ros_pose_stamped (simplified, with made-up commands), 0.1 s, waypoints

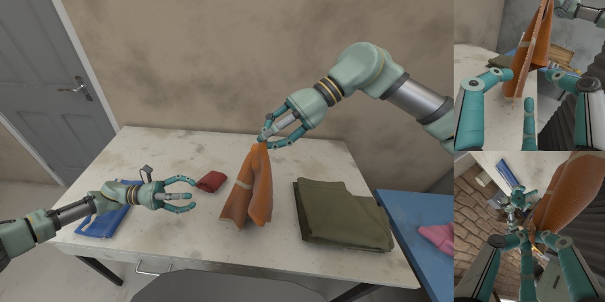R 480 -43 1200, -20 72 -67, -89 -42 -19, 1, tips 0 -5 146, 4 11 147, -8 -1 146. L 440 157 999, 9 -100 3, -64 -3 77, 56, tips 0 36 147, 31 -18 146, -31 -18 146. Base. Head 6 42. Camera 110 10 1490, 74 8 -67, 10 -99 0
right_pose: {position: {x: 0.4797, y: -0.0428, z: 1.1996}, orientation: {x: -0.791, y: 0.456, z: 0.289, w: 0.287}}
right_gripper: {position: 0.0012}
right_thumb: {thumb_x: 0.0000, thumb_y: -0.0053, thumb_z: 0.1461}
right_index: {index_x: 0.0040, index_y: 0.0114, index_z: 0.1466}
right_middle: {middle_x: -0.0083, middle_y: -0.0015, middle_z: 0.1462}
left_pose: {position: {x: 0.4397, y: 0.1567, z: 0.9992}, orientation: {x: 0.662, y: -0.209, z: 0.275, w: 0.665}}
left_gripper: {position: 0.0561}
left_thumb: {thumb_x: 0.0000, thumb_y: 0.0358, thumb_z: 0.1466}
left_index: {index_x: 0.0313, index_y: -0.0180, index_z: 0.1462}
left_middle: {middle_x: -0.0311, middle_y: -0.0185, middle_z: 0.1464}
base: {forward: 0.0000, left: 0.0000, turn_left: 0.000}
head: {pan: 0.104, tilt: 0.733}

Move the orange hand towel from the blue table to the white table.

right_pose: {position: {x: 0.4800, y: -0.0422, z: 1.1992}, orientation: {x: -0.792, y: 0.456, z: 0.289, w: 0.286}}
right_gripper: {position: 0.0364}
right_thumb: {thumb_x: 0.0000, thumb_y: 0.0208, thumb_z: 0.1276}
right_index: {index_x: -0.0248, index_y: -0.0142, index_z: 0.1173}
right_middle: {middle_x: 0.0257, middle_y: -0.0145, middle_z: 0.1167}
left_pose: {position: {x: 0.4401, y: 0.1548, z: 0.9927}, orientation: {x: 0.678, y: -0.212, z: 0.262, w: 0.654}}
left_gripper: {position: 0.0597}
left_thumb: {thumb_x: 0.0000, thumb_y: 0.0378, thumb_z: 0.1466}
left_index: {index_x: 0.0328, index_y: -0.0190, index_z: 0.1462}
left_middle: {middle_x: -0.0331, middle_y: -0.0185, middle_z: 0.1464}
base: {forward: 0.0001, left: 0.0003, turn_left: 0.001}
